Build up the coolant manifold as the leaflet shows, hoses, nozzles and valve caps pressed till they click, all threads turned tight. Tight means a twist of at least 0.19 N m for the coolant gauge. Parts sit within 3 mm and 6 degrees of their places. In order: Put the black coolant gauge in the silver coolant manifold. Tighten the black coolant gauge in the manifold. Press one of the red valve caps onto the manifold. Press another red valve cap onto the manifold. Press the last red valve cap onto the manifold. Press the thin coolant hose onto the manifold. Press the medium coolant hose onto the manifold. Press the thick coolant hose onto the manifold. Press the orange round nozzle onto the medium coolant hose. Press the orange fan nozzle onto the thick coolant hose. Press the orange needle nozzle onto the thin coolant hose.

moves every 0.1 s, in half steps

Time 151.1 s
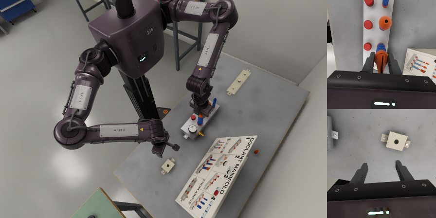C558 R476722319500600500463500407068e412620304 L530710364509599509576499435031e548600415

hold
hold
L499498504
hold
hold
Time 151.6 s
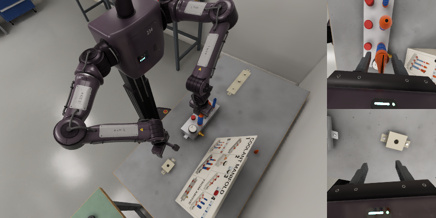C558 R476722319500600500463500407068e411619304 L530710364509599509576499435050e548600415

R495498503
R473498504 L500492502
R445496506 L500484502
R416494509 L497476504
R394494510 L499470506
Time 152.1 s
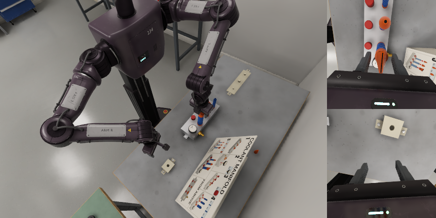C558 R465722319500600500463500407068e400619306 L530707364509599509576500435050e549598415

R385494512 L499464506
R384494518 L499460504
R386494525 L502456502
R387496527 L503454506500498500490
R386496533 L508456517500482500500
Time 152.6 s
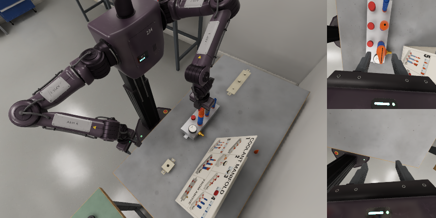C558 R433721324501600500463500407068e367616324 L530696364509599509577499436050e549592419

R388494539e404480612 L514462528500462500500
R391494545e418476624 L519474537500450500500e512484528
R396496552e436466628 L524484544502444500500e510480528
R404500549e456460617 L524490546502438500500e518494533
R420504541e474462599 L524494544502434500500
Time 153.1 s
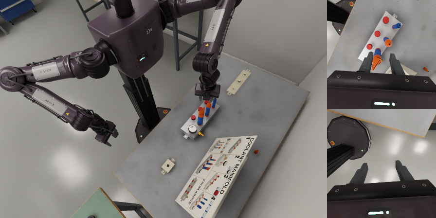C558 R401720337501600500463500407068e346607358 L536689375503599513599500485040e554588428

R443510531e489476563 L524498544504430501500e519502535
R463516521 L524500544504424501500e519498541
R481512509 L523500541502420500500e525508552
L522502543502418502500e528520558
R499498504 L522504545502414502500e527524564
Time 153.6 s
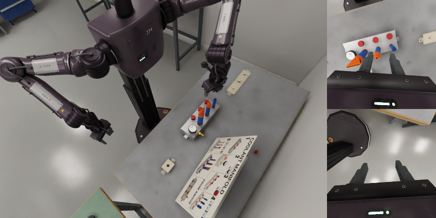C558 R394723340500600500463500407068e344604368 L543689386490599513582500557040e561590442

L522504543502412502500
L523504541502410502500
L523504541501408504500
L523504539501406504500
L523506539501406504500e504526585
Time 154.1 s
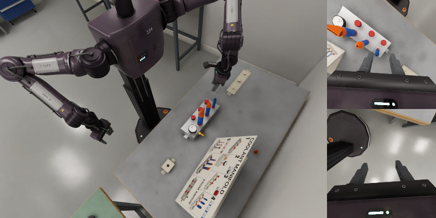C558 R394723340500600500463500407068e344604368 L549691397480598501507501600040e566598464

L525506540499404504500e496526586
L525506538500404502500e492526588
L525506538500406502500e485524579
L527506538499408504500
L529508538497410504500
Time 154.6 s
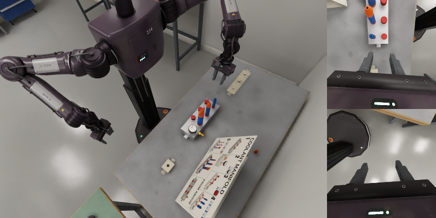C558 R394723341500600500463500407068e344604368 L556692406483597485432500573040e563606488

L529510538498410502500
L529510540498412502500
L529512540498416502500
L527514538498420500500
L525514536498422500500
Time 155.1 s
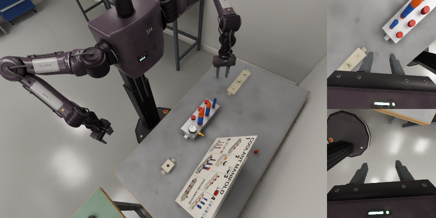C558 R395722341500600500463500407068e344604368 L564696417500597475400500499040e555612505

L522516531498426500500
L520518529498432500500
L517520525498438500500
L513518520498442498500
L510518516498448498500
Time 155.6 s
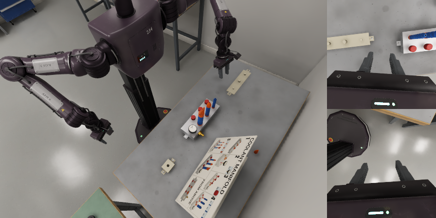C558 R395722341500600500463500407068e344604368 L570702424518596479424500435040e551615510

L507518511498456500500
L501516508500474500500
L499510504
hold
L498502502
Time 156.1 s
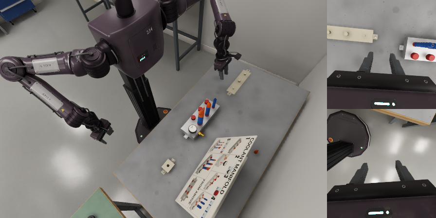C558 R395722341500600500463500407068e344604368 L571705425521596482435500424040e552615508

L498500502
hold
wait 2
R500500502
R502502502
hold
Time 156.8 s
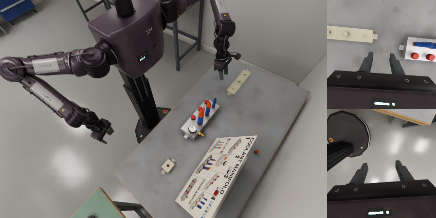C558 R395723341500600500463500407068e344604368 L571705425521596482435500424040e552615508

hold
R498498502
hold
B502499496
B506494486
B512488472
B517482458
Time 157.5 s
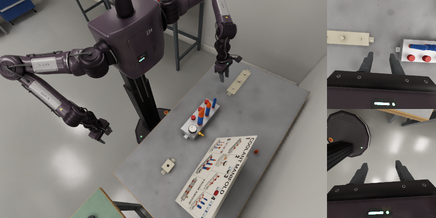C558 R392722341500600499460500408068e342604368 L571705420520596481433499426040e556615500

B522478447
B526473438
B528471432
B529469429
R497500504 B528470430
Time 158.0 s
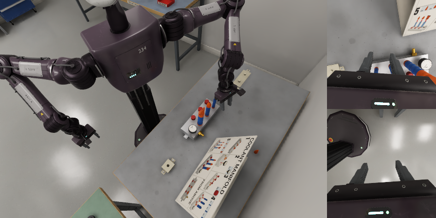C558 R370723333500600500438500421068e329604374 L563705365515596477416499446040e568615450

B527472434
B524475441
B520479450
B515484462
B510490476
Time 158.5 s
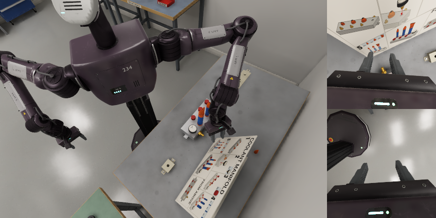C558 R350723333500600500423500436068e319604382 L545705323510596474407500464040e569615406

hold
hold
hold
hold
hold
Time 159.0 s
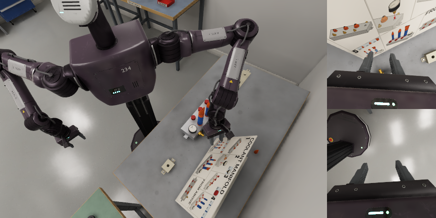C558 R349722334500600500422500437068e318604382 L544705322509596474406499466040e568615403

hold
hold
hold
hold
hold
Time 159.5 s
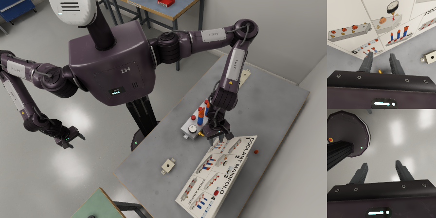C558 R349723333500600500422500437068e318604382 L543705321509596474406500466040e568615402

L517506527
L533514551
L549518571498502498500
L557522583
L565524582498502500500
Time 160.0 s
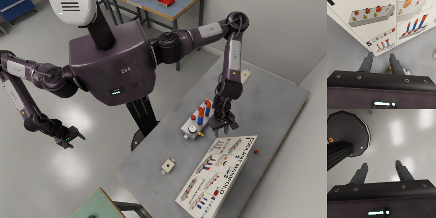C558 R349723333500600500422500437068e318604382 L553709335510596473406500467040e563617422

L573526571e460504583
L583528556498502500500
L590528539
L597526517498502500500
L600526496
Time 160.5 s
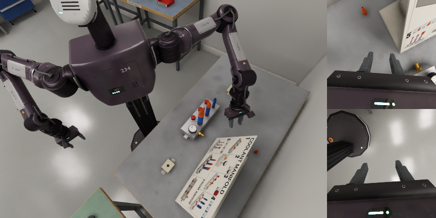C558 R349723334500600500422500437068e318604382 L577717348509595471405499468040e557617433

L596524475498500498500
L591522456498500498500
L581522443498502498500
L570526433498502498500
L549526424
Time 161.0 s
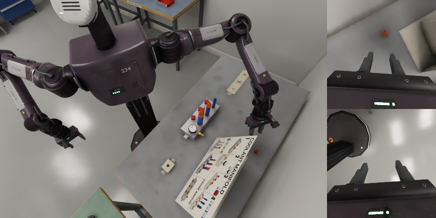C558 R349723333500600500422500437068e318604382 L600723338509595470405500470040e566617413

L525526419
L503520432498500500500e510502425
L491512450e505504446
L491502475e502502474
hold
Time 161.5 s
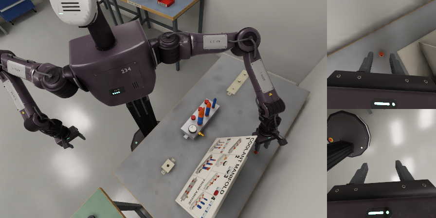C558 R349723333500600500422500437068e318604382 L604729319509595469405499470040e569619395

hold
hold
L498522500500500498500
L496548499
L496558499
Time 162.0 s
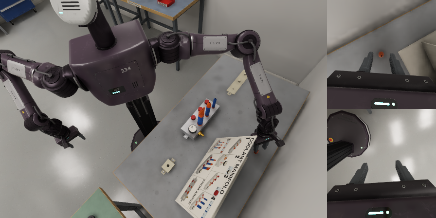C558 R349723334500600500422500437068e318604382 L604735319510595469405500470040e569620392

L498556502
L497546504
L499532504
L500516502
R498500502
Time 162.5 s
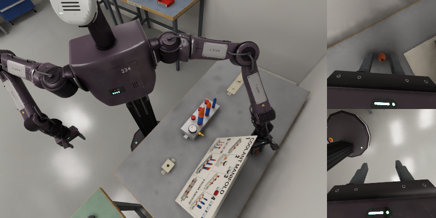C558 R349723333500600500422500437068e318604382 L604746320510595469405500470040e568626386

hold
L498496500500500500468
hold
L498498502
hold
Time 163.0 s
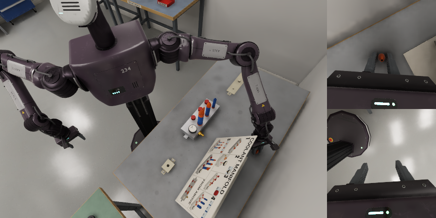C558 R349723333500600500422500437068e318604382 L604746319510595469405500470018e568626386

hold
hold
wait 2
L496480518500510500500
L491460535500522500500
L486448559500528500500
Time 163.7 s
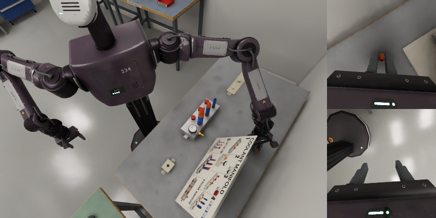C558 R349723333500600500422500437068e318604382 L603742323508595469402500478016e569623391

L478442574500532500500
L473442581500538500500
L469442578500540500500
L465444576500542502500
L461444575502546502500
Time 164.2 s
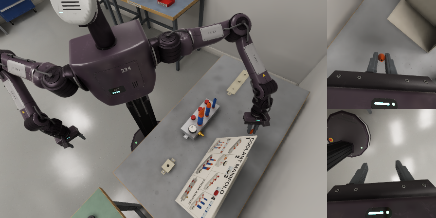C558 R349723334500600500422500437068e318604382 L596726344496594467401501513016e564617418

L455444575502546500500
L451444576500546500500
L447446573500546500500
L443448573502546500500e462488557
L440454572502544502500e460488553
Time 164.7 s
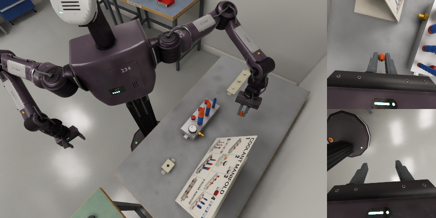C558 R349723334500600500422500437068e318604381 L582711364484595473416501554016e554614437

L436458570502542502500e459482549
L434464572502538500500e453480548
L432472571500534500500
L430484569500530502500
L433492563502526502500
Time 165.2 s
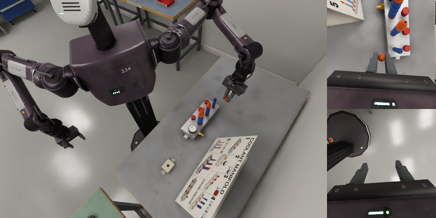C558 R349723334500600500422500437068e318604382 L564703383475595480440501580016e540608451

L445498547
L461502531500504500500e465496521
L480502515
hold
hold
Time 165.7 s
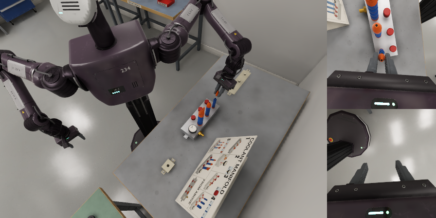C558 R349723334500600500422500437068e318604382 L555703391474595482445501584016e532605456

hold
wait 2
L500500500
hold
hold
L494514499
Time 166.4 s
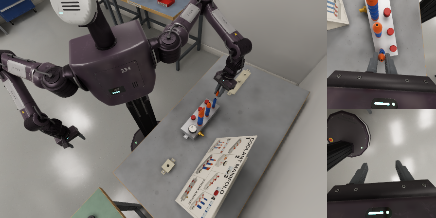C558 R349723334500600500422500437068e318604382 L555704391474595482445500583016e532605456

L490528499
L492530499
L496526501
L498520500
L498516500
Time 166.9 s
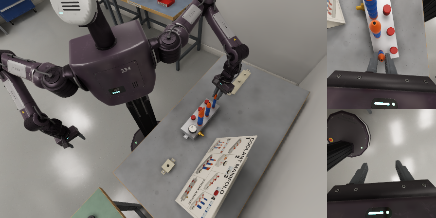C558 R349723334500600500422500437068e318604382 L553711391473595482445500583016e534607455

L498514500
L500514500
L500516502
L500518502
L500516500502500500500
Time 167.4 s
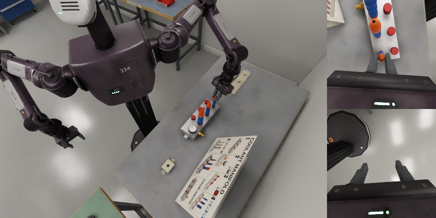C558 R348723334500600500422500437068e318604382 L553713391474595481445501583016e536607454

hold
L500508502
L500502502
hold
hold
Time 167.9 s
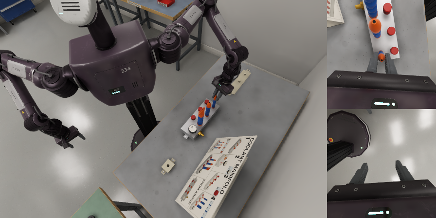C558 R349723334500600500422500437068e318604382 L553713391473595482445500583016e536607454

hold
L500500500
L500500500500500500519
hold
hold
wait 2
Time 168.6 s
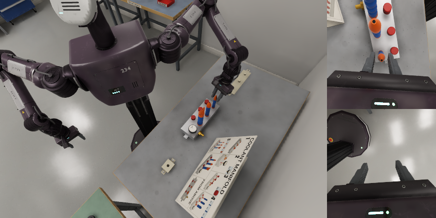C558 R349723334500600500422500437068e318604382 L553713391473595482445500583035e536607454

hold
L500494502
L505476505e489500507
L513456510
L522440515
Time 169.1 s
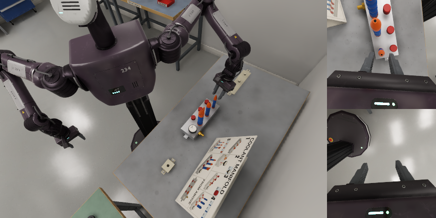C558 R349723334500600500422500437068e318604382 L555706392474595482445500583035e533606455

L529436522e488466500
L546456535e499460492
L560482545
L566498549
L568504552
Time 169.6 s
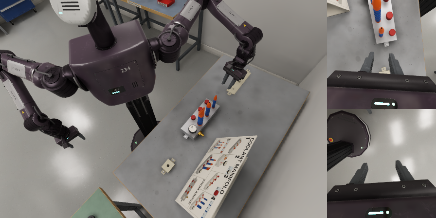C558 R349723334500600500422500437068e318604382 L570699404473595482445500583035e533598454

L566506551
L558506546
L545504537e520504487
L533502527
L518500513
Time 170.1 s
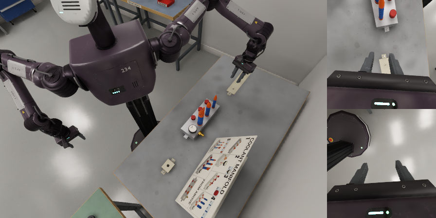C558 R349723334500600500422500437068e318604382 L583700414473595482445500584035e540598449

hold
L498498500
hold
hold
hold
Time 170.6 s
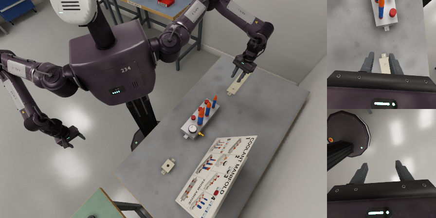C558 R349723334500600500422500437068e318604382 L584700414473595482445500583035e540598449

hold
L498500498
hold
hold
L498498500
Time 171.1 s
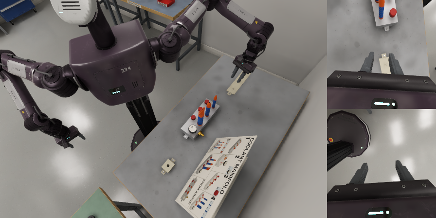C558 R349723334500600500422500437068e318604382 L584700414473595482445500583035e540598449

hold
hold
hold
hold
hold
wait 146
done
